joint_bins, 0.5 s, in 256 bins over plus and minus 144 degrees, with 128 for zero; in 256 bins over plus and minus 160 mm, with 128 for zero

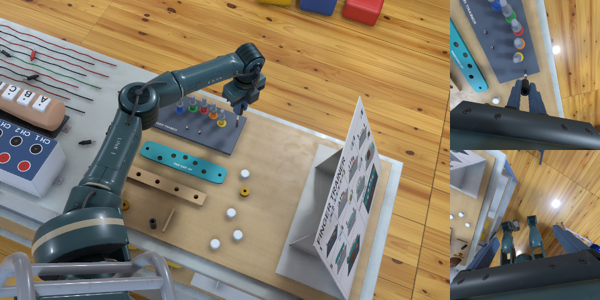R joints 118 37 -87 117 -61 97 -98, 335 -109 328, 0 0 -100, 0 -100 0, 110. L joints 86 62 -91 50 -89 86 -82, 500 576 126, -1 1 -100, 94 34 0, 16. Torso joints 353. Base. Camera 150 -115 1217, 21 45 -87, 95 -31 7

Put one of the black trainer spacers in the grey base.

128 128 128 128 128 128 128 255 127 128 128 128 128 127 128 1 128 128 128 128
